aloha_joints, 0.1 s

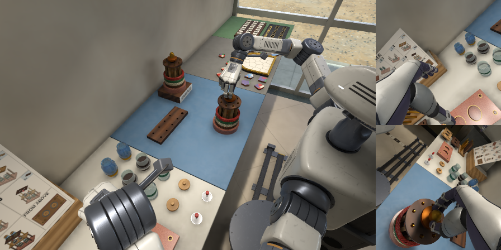R joints 108 58 -91 103 131 -77 -49, 464 -187 216, 0 0 -100, -9 100 0, 21, tips 15 28 125, 24 65 126, 7 64 126, -10 41 66, -22 39 59. L joints 8 93 36 106 95 -96 18, 411 471 329, 0 0 -100, -100 0 0, 96, tips 15 12 123, 21 -106 124, 4 -106 125, -13 -107 122, -28 -104 102. Torso joints 575. Base. Camera 181 495 792, 42 -53 -74, -80 -60 -3
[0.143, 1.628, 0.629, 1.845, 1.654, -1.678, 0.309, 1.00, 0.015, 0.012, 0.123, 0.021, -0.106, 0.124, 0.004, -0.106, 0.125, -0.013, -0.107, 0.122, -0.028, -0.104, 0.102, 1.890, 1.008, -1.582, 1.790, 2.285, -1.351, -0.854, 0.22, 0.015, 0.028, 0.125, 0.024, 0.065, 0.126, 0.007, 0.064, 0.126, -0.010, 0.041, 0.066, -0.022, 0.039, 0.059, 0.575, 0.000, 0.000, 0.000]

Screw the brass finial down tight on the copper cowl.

[0.144, 1.629, 0.629, 1.846, 1.654, -1.678, 0.310, 1.00, 0.015, 0.012, 0.123, 0.021, -0.106, 0.124, 0.004, -0.106, 0.125, -0.013, -0.107, 0.122, -0.028, -0.104, 0.102, 1.905, 1.037, -1.590, 1.832, 2.245, -1.298, -0.748, 0.06, 0.016, 0.031, 0.124, 0.024, 0.061, 0.125, 0.007, 0.062, 0.125, -0.010, 0.041, 0.065, -0.021, 0.039, 0.059, 0.575, 0.000, 0.000, 0.000]
